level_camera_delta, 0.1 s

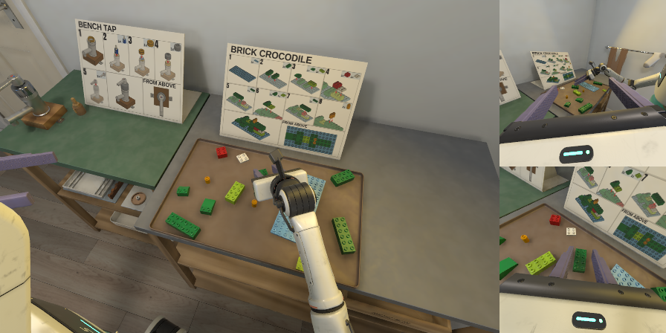R 40 636 461, -20 64 74, 97 0 26, 45. L -424 427 301, 96 7 26, 27 -29 -92, 128. Base. Camera 692, -1 80 60, 100 1 0

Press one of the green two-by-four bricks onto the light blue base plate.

R498522499500500501500 B500500500
